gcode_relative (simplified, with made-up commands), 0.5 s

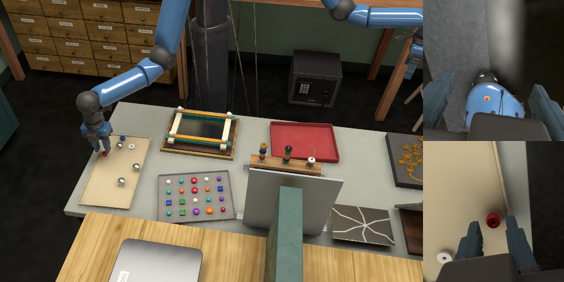R 191 -672 45, 0 0 -100, -65 -76 0, 31. L 547 528 170, 0 0 -100, 57 -82 0, 94. Base. Camera 1187 -816 1078, -58 36 -73, 53 85 0

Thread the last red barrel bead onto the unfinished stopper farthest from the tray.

T1 G91 G1 X-0.4 Y0.4 Z-18.7 A0.1 B0.1 C-0.5 S30.8
